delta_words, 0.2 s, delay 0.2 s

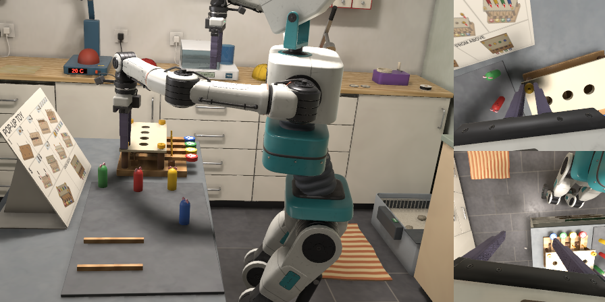R -17 381 1981, 0 100 0, -10 0 -99, 128. L -283 583 1594, 0 100 0, 5 0 100, 23. Base. Camera 693, 2 35 94, 100 -7 0

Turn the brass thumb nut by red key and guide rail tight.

R right 0 L left 1 away 1 cw 55 close 23 B500500500
